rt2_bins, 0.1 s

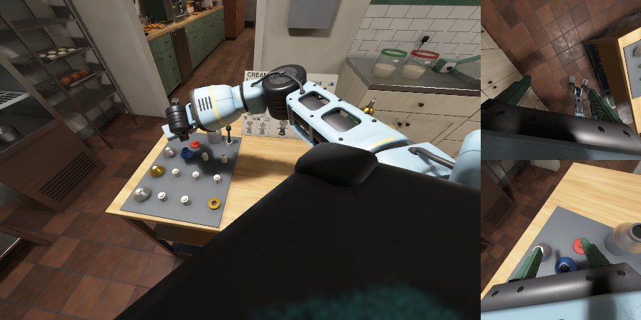R 709 -201 950, 67 -12 -74, -16 -99 1, 75. L 472 410 1160, 0 0 -100, 0 -100 0, 110. Base. Head -40 48. Camera 137 -51 1381, 51 -43 -74, -64 -77 0

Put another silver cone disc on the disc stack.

0 134 142 121 127 125 139 82 128 128 128 128 128 128 0 128 128 128 128 128
